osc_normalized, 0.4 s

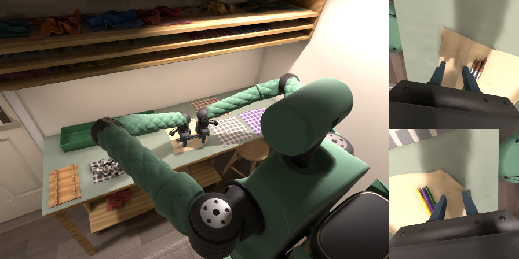R 725 -173 40, -1 0 -100, -99 15 1, 38. L 754 -47 41, 1 0 -100, 99 -14 1, 40. Base. Camera -78 426 1045, 61 -41 -68, -52 -85 4

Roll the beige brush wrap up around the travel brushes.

[0.006, 0.050, -0.025, 0.000, 0.000, 0.000, 0.32, -0.028, 0.027, -0.026, 0.013, -0.001, 0.000, 0.32, 0.000, 0.000, 0.002]
